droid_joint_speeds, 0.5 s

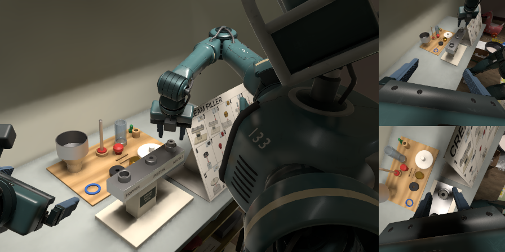R joints 99 67 -104 140 -101 105 160, 299 -310 234, 2 -39 -92, -100 -4 0, 49. L joints 53 40 -26 103 -75 87 -55, 458 120 375, 1 -83 -56, -96 15 -24, 110. Torso joints 449. Base. Camera 209 496 761, 4 -85 -52, -99 -11 10

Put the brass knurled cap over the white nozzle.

[0.07, 0.01, 0.09, -0.12, 0.08, 0.02, -0.18, 0.43, 0.00, 0.00, 0.00, 0.00, 0.00, 0.00, 0.00, 0.00, 0.000, 0.000, 0.000, 0.000]
